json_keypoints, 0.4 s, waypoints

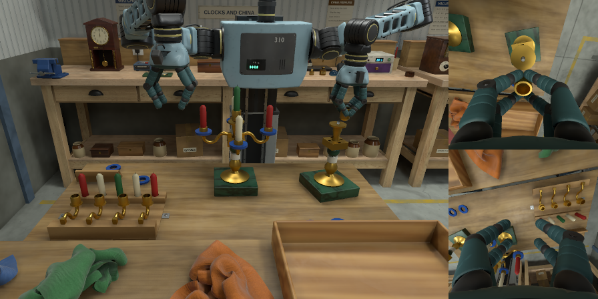R 534 -310 367, 0 0 -100, -21 -98 0, 38, tips 18 -27 131, 19 27 131, -19 27 131, -19 -26 131. L 392 189 291, 0 -2 -100, -4 100 -2, 0, tips 19 8 130, 19 -7 130, -19 -7 130, -19 5 130. Base. Camera 1268 -244 574, -91 7 -42, 8 100 1
{"right": {"points": [534.4, -309.9, 486.8, 540.3, -281.5, 366.8, 528.0, -338.2, 366.8], "thumb": [18.2, -27.3, 131.3], "index": [18.6, 26.9, 130.9], "middle": [-18.6, 26.6, 130.9], "ring": [-18.6, -26.5, 130.8]}, "left": {"points": [391.9, 191.1, 411.5, 391.1, 199.1, 291.3, 391.9, 179.1, 291.7], "thumb": [18.8, 8.3, 129.8], "index": [18.6, -7.3, 129.9], "middle": [-18.6, -6.9, 129.8], "ring": [-18.6, 5.2, 130.0]}, "base": [0.0, 0.0, 0.000]}

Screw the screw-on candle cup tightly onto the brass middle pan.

{"right": {"points": [534.2, -309.8, 486.9, 540.3, -281.5, 366.9, 528.0, -338.2, 366.9], "index": [18.6, 27.6, 130.9], "middle": [-18.6, 26.4, 130.5], "ring": [-18.6, -26.6, 130.6]}, "left": {"points": [366.1, 188.1, 405.7, 364.1, 197.2, 285.7, 367.8, 177.3, 285.8], "thumb": [18.1, 1.3, 126.7], "index": [18.6, 5.0, 124.2], "middle": [-18.6, 5.2, 123.9], "ring": [-18.6, -7.9, 123.2]}}
